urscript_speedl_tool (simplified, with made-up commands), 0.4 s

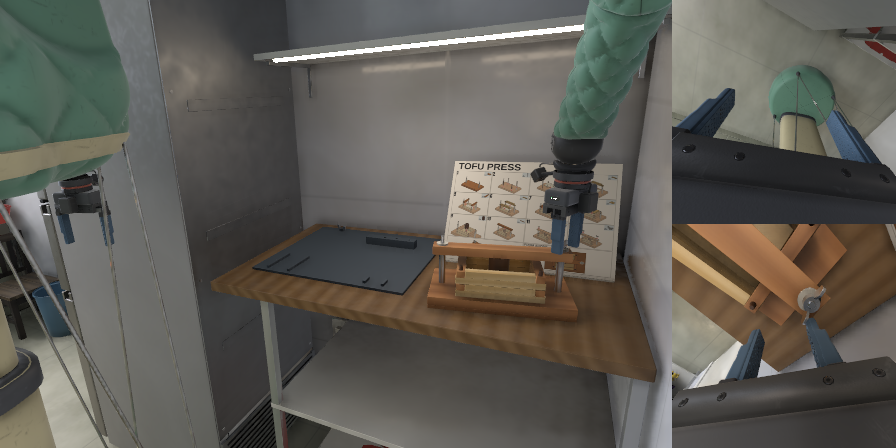R 454 312 823, 0 100 1, 83 -1 55, 51. L -621 300 988, 0 100 0, 96 0 -26, 110. Base. Camera 1265, -2 28 96, 100 5 0

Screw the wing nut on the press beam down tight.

right: speedl(in_tool([0.098, -0.023, 0.001, 0.00, 0.00, 0.00]), a=5)
right: rq_move(139)
left: speedl(in_tool([0.001, -0.001, 0.001, 0.00, 0.00, 0.00]), a=5)
left: rq_move(0)
set_base([0.000, 0.000, 0.000])
